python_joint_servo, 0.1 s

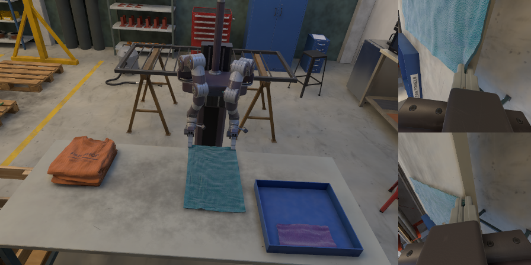R joints -26 67 73 72 20 -80 104, 328 -142 831, 77 0 -64, -64 1 -77, 5. L joints -22 75 58 85 16 -87 -77, 329 148 833, 77 -1 -63, -63 1 -77, 3. Torso joints 880. Base. Camera 1729 -78 1952, -81 0 -58, -4 100 5
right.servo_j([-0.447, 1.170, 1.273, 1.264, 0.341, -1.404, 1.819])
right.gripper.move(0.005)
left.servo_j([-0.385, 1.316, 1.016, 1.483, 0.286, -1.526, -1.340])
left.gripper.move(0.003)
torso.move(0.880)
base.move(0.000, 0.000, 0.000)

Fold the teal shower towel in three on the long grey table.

right.servo_j([-0.447, 1.169, 1.272, 1.266, 0.341, -1.399, 1.816])
right.gripper.move(0.000)
left.servo_j([-0.381, 1.316, 1.014, 1.484, 0.282, -1.516, -1.343])
left.gripper.move(0.000)
base.move(-0.001, 0.000, 0.000)
